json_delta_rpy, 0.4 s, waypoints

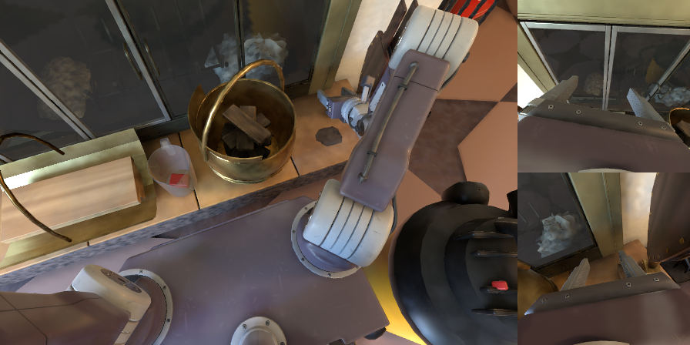R 481 -444 158, 82 -14 -55, -19 -98 -3, 66. L 460 319 533, 88 0 -47, -9 -98 -17, 110. Camera 16 -26 855, 38 -14 -91, -35 -94 0

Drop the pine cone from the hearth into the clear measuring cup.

{"right": {"position": {"x": 2.1, "y": -44.5, "z": -80.3}, "rotation": {"roll": -1.8, "pitch": -0.1, "yaw": -7.0}}, "left": {"position": {"x": 0.0, "y": 0.1, "z": 0.0}, "rotation": {"roll": 0.0, "pitch": 0.0, "yaw": 0.1}}}
